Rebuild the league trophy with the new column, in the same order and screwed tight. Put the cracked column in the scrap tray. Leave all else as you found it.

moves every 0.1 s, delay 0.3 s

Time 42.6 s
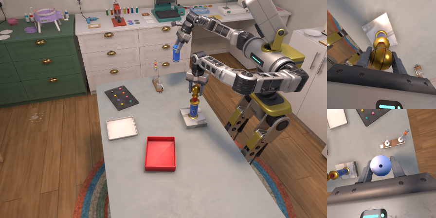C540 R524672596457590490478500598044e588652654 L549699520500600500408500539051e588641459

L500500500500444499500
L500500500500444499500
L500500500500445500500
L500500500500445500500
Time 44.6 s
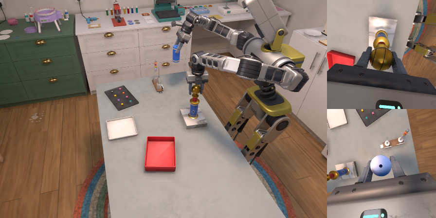C540 R524672596457590490478500598044e588653654 L549699520500600500600500508051e591627464

hold
L500500500500504500500
L500500500500523500500
L500500500500544500500
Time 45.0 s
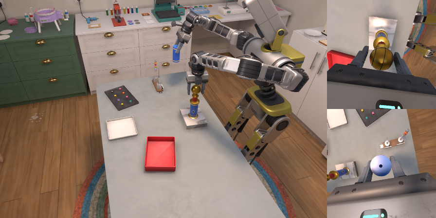C540 R524672596457590490478500598044e588653654 L549699520500600500600500508067e591627464

L500500499500554500500e499506496
L499500500500555500500
L500500500500555500500
L500500500500556500500
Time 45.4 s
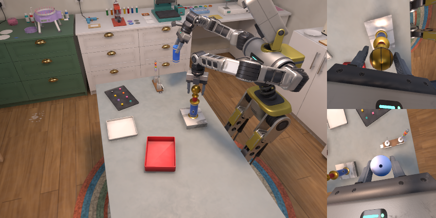C540 R524672596458590490478500598044e588652654 L549699520500600500590500456067e590629463

L500500499500556500500
L500500500500555500500
L500500500501555500500
L500501500500556500500
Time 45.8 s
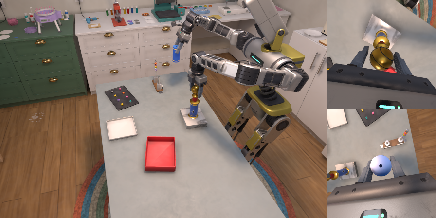C540 R524672596458590490478500598044e588652654 L549699520500600499528499404067e589633461

L500500500500556500500
L500500500500556500500
L500500500500555500500
L500500500500555500500e500503499
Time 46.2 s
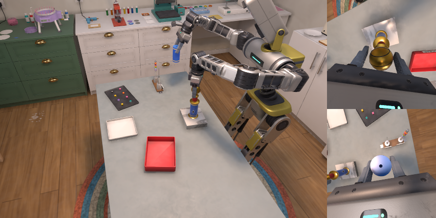C540 R524672596458590491478500598044e588652654 L549699520500600500457500410067e589636460

L500500500500556500500
L500500500500556500500
L500500500500555500500
L500500500500555500500
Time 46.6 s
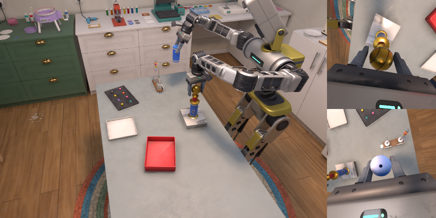C540 R524672596458590490478500598044e588653654 L549699520500600500402500481067e588639460

L500500500500556500500
L500500500500556500500
L500500500500555500500
L500501500500555499500
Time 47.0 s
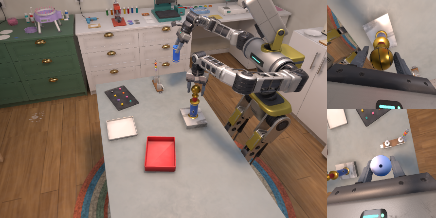C540 R524672596457590490478500598044e588653654 L549699520500600500414500551067e588641459

L500500500500556500500
L500500500500556500500e500500500
L500500500500556500500
L500500500500552500500
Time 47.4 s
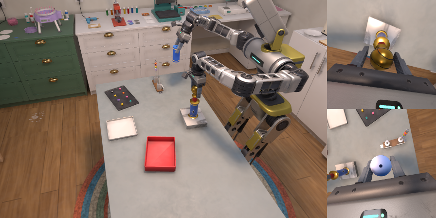C540 R524672596458590490478500598044e588653654 L549699520500600500490500600067e588644459

L500500500500532500500
L500500500500511500500
hold
L500500500500500500460
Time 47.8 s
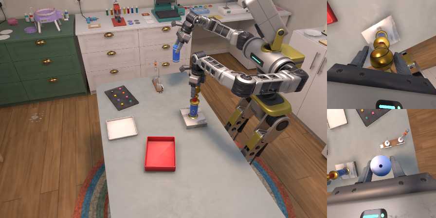C540 R524672596458590490478500598044e588653654 L549699520500600500556500583067e588645459

L500500500500500500460
L500500500500500500460
L500500500500500500490
L500500500499496500490
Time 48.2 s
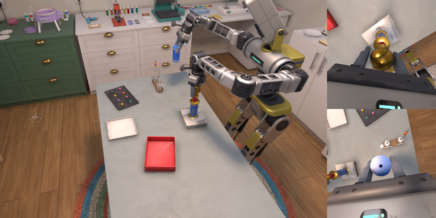C540 R524672596458590490478500598044e588653654 L549699520500600500557500582051e588645459

L500500500499477500490
L500500499500456500500
L500500499500446500500
L500500500499445500500
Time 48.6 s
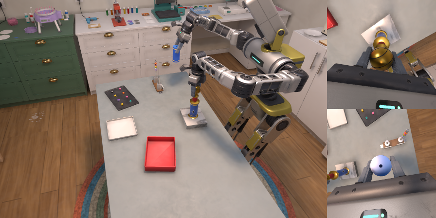C540 R524672596458590491478500598044e588653654 L549699520500600500545500589051e587645459

L500500500499444500500
L500500500499444500500
L500500500499444500500
L500500500499445500500e501492501
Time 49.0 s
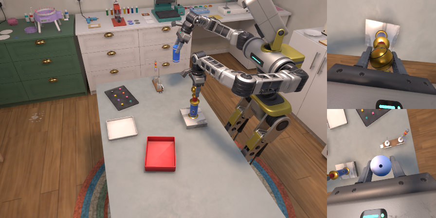C540 R524672596457590491478500598044e588653654 L549699520500600500466500594051e588644459

L500500500500445500500
L500500500500444500500
L500500500500444500500
L500500500500444500500
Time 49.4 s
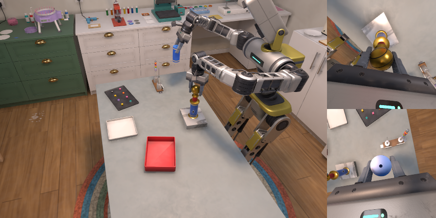C540 R524672596457590491478500598044e588652654 L549699520500600500412500548051e588642459

L500500500500444500500
L500500500500444500500e501491503
L500500500500445500500
L500500500500445500500
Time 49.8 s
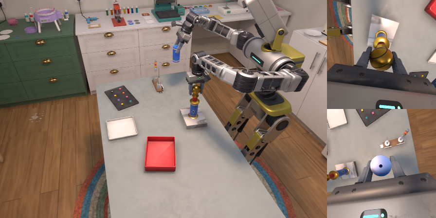C540 R524672596458590491478500598044e588652654 L549699520500600500406500467051e588640459

L500500500500444500500
L500500500500444500500
L499500500500444500500
L499500500500444500500
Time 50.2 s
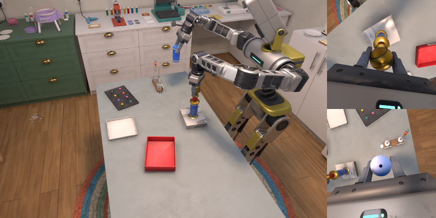C540 R524672596457590490478500598044e588652654 L549698520500600500470500405051e589636460

L499500500500444500500
L499500500500445500500e502489504
L499500500500445500500
L499500500500444500500
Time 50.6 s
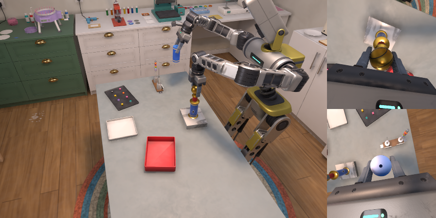C540 R524672596457590490478500598044e588652654 L549698520500600500541500409051e589634461

L499500500500444500500
L500500500500448500500
L500500499500467500500
hold
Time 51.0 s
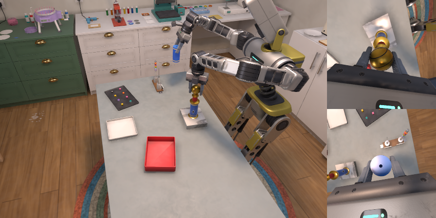C540 R524672596457590490478500598044e588652654 L549698520500600500595500469051e590629463

hold
hold
L500500500500500500516
hold
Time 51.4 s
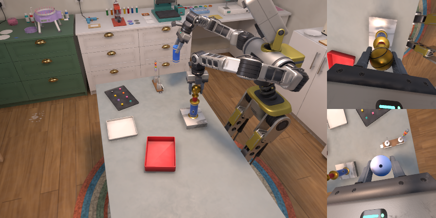C540 R524672596458590490478500598044e588652654 L549698520500600500600500508051e591627464

L500500500
L500500500
L500500500500512500500
L500500500500534500500
L500500500500550500500
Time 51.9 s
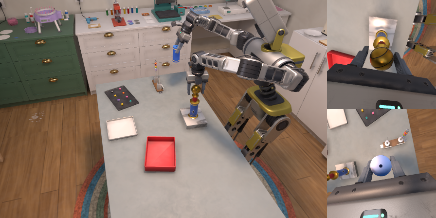C540 R524672596458590491478500598044e588652654 L549698520500600500600500508067e591627464

L500500500500555500500
L500500500500556501500
L500500500500556500500
L500500500500556500500
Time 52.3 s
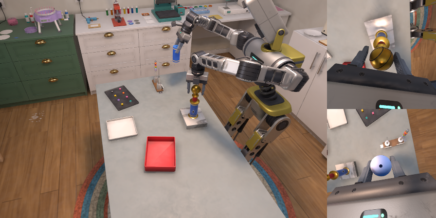C540 R524672596457590490478500598044e588652654 L549698520500600500590500456067e590630462

L499500500500555500500
L500500500500555500500e500505497
L500500500500556500500
L500500500500556500500
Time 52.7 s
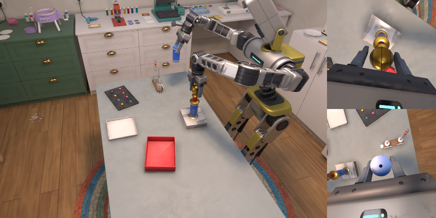C540 R524672596458590490478500598044e588652654 L549698520500600500528500404067e589634461

L500501500500555500500
L500500500500555500500
L500500500500556500500
L500500500500556500500
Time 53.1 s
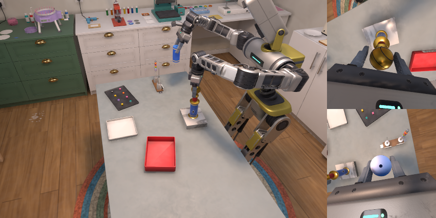C540 R524672596457590490478500598044e588652654 L549698520500600500448500415067e588637460

L500500500500555500500
L500500500500555500500
L500500500500556500500
L500500500500556500500e500502499
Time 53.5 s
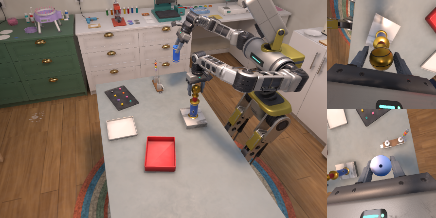C540 R524672596458590490478500598044e588652654 L549698520500600500402500481067e588640460

L500500500500556500500
L500500500500555500500
L500500500500555499500
L500500500500556500500
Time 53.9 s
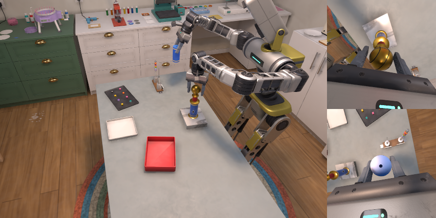C540 R524672596457590490478500598044e588652654 L549698520500600500420500560067e588642459

L500500500500556500500
L501500499500555500500
L500501500500555500500
L500500500500543500500
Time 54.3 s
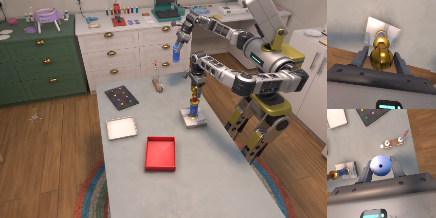C540 R524672596458590490478500598044e588652654 L549698520500600500480500598067e588644459

L500500501500522500500
hold
L500500500
L500500499500499500460
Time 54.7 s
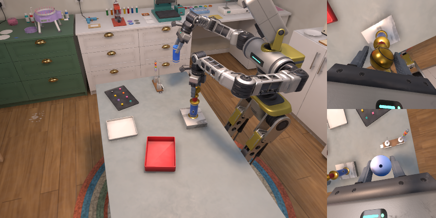C540 R524672596458590491478500598044e588652654 L549698520500600500553500585067e587646459

L500500500500499500460
L500500500500500500460
L500500500499500500490
L500500500499487500490
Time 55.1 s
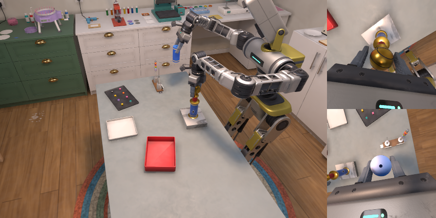C540 R524672596458590490478500598044e588652654 L549698520500600500557500582059e587646459

L499500500500465500490
L499500500500450501500e501493500
L499500500500445501500
L500500500500445500500
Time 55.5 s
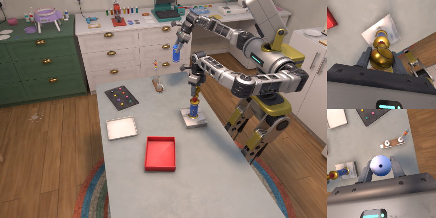C540 R524672596458590491478500598044e588652654 L549698520501600500551500586051e587646459

L500500500500445500500
L500500500500444500500
L500500500500444500500
L500500500500444500500
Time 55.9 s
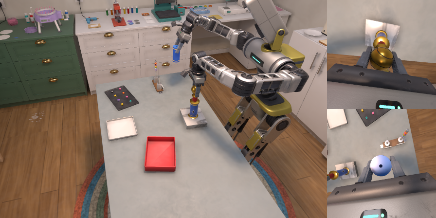C540 R524672596457590490478500598044e588652654 L549698520500600500476500597051e588643459

L500500500500444499500
L500500500500444499500e501491502
L500500500500445500500
L500500500500445500500
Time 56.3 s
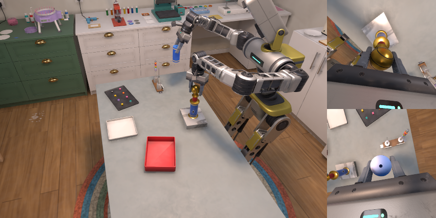C540 R524672596457590490478500598044e588652654 L549698520500600500408500538051e588641459

L500500500500444499500
L500500500500444500500
L500500500500444500500
L500500500500444500500
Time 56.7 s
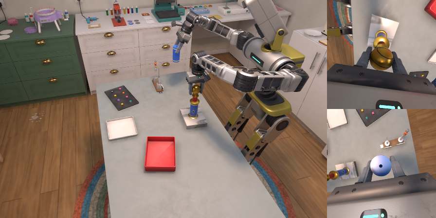C540 R524672596457590490478500598044e588652654 L549698520500600500409500458051e588638460

L500500500500444500500
L500500500500445500500
L500500500500445500500
L500500500500444500500
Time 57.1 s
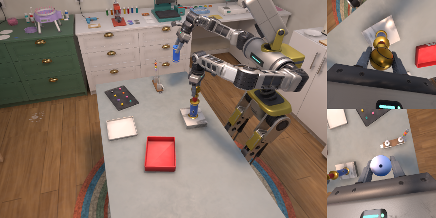C540 R524672596458590490478500598044e588652654 L549698520500600500461500408051e589636460

L500500500500444500500e502489504
L500500500500444500500
L500500500500445500500
L500500500500445500500
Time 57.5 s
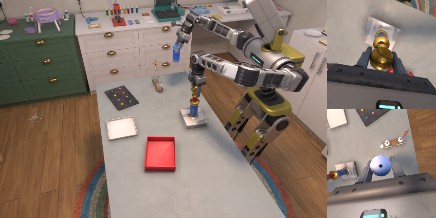C540 R524672596457590491478500598044e588652654 L549698520500600500551500414051e589632462

L500500500500444500500
L500500500500456500500
L500500500500479500500
hold
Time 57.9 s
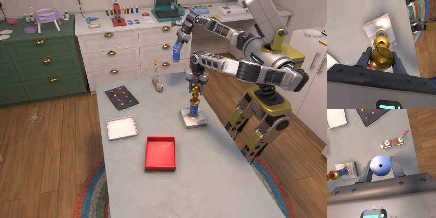C540 R524672596457590491478500598044e588652654 L549698520500600500595500469051e590629463

hold
L500500500500500500516
hold
hold
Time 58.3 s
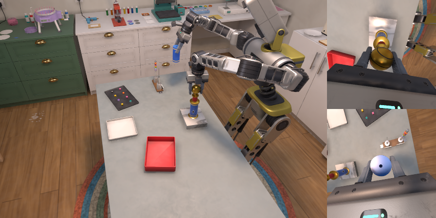C540 R524672596457590490478500598044e588652654 L549698520500600500600500508051e591627463

hold
L500500500500504500500
L500500500500523500500
L500500500500543500500
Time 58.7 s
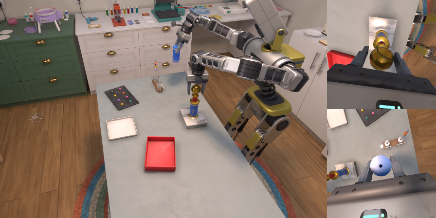C540 R524672596457590490478500598044e588652654 L549698520500600500600500508067e591627463

L500500500500552500500
L499500500500554501500
L500500500500555500500
L500500499500555500500
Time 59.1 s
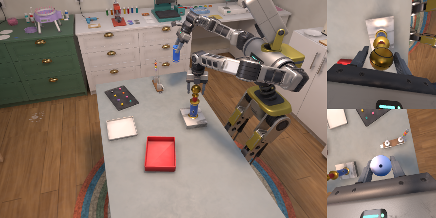C540 R524672596457590490478500598044e588652654 L549698520500600500597500475067e590629463

L500500500500555500500
L500500500500555500500
L500500500500555500500e499505499
L500500500500554500500
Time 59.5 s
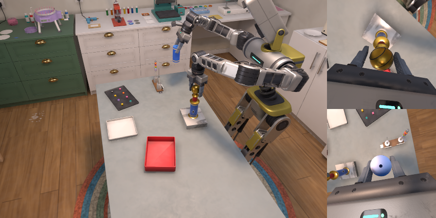C540 R524672596457590490478500598044e588652654 L549698520500600500549500413067e589633461

L500500500500554500500
L500500500500555500500
L500500500500555500500
L500500500500555500500
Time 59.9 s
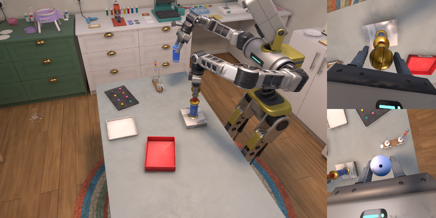C540 R524672596458590490478500598044e588653654 L549698520500600500460500408067e589637460

L500500500500555500500
L500500500500554500500
L500500500500554500500
L500501500500555500500e499501501
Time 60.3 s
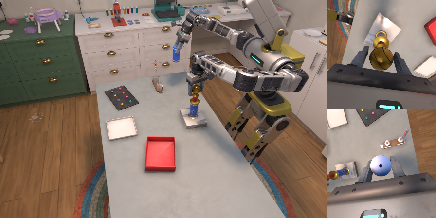C540 R524672596457590490478500598044e588653654 L549698520500600500409500458067e588639460

L500500500500555500500
L500500500500555500500
L500500500500555500500
L500500500500551500500
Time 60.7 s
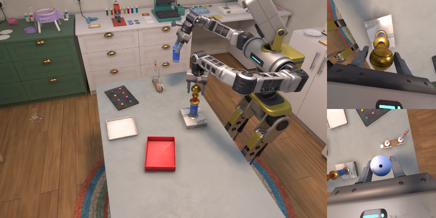C540 R524672596458590490478500598044e588652654 L549698520500600500407500537067e588641459

L500500500500532500500
hold
hold
L500500500500500500460
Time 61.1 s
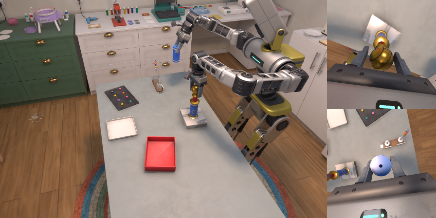C540 R524672596458590490478500598044e588652654 L549698520500600500467500595067e588643459

L500500500500500500460
L500500500500500500460
L500500500500500500490
L500500500500496500490
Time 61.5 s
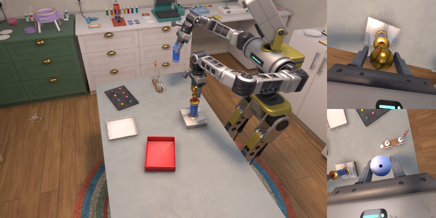C540 R524672596458590490478500598044e588652654 L549698520500600500471500596051e588643459

L500500500500477500490
L500500500500457500500
L500500500500447500500
L500500500500445500500
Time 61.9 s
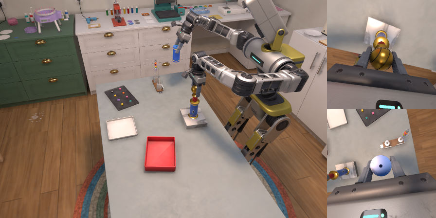C540 R524672596457590490478500598044e588652654 L549698520500600500469500595051e588643459

L500499500500445500500
L500499500500446500500
L500499500500445500500e501491502
L500499500500445500500
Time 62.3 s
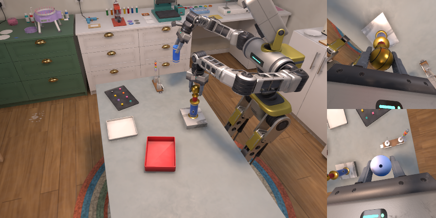C540 R524672596457590491478500598044e588652654 L549698520500600500414500551051e588642459

L500499500500445500500
L500499500500445500500
L500499500500445500500
L499499500500445500500
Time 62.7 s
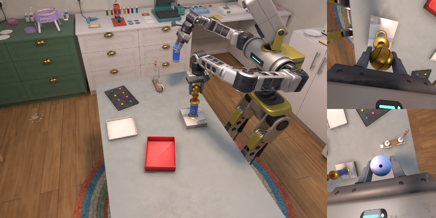C540 R524672596457590491478500598044e588653654 L549698520500600500404500473051e588639460

L499498500500445500500
L499498500500445500500
L499498500500445500500e502490502
L499498500500445500500
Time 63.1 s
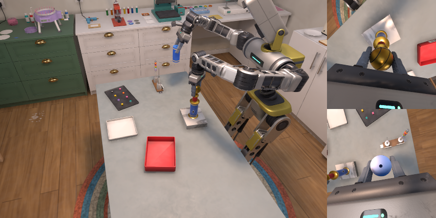C540 R524672596457590490478500598044e588652654 L549698520500600499454500411051e589637460

L499498500500445500500
L499498500500445501500
L499498500500446501500
L499497500500446500500
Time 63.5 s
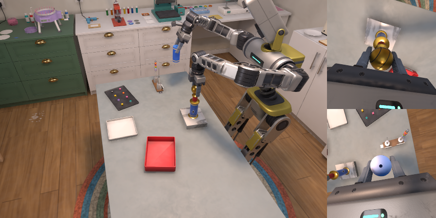C540 R524672596457590490478500598044e588652654 L549698520500600500534500406051e589633461

L500499499500445500500e503488504
L500500499500449500500
L500500500500468500500
L500500500500488500500
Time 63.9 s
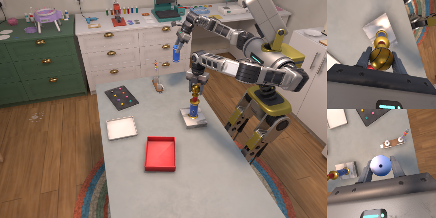C540 R524672596457590491478500598044e588652654 L549697520500600500592500460051e590630462

hold
hold
L500499500
L500498500
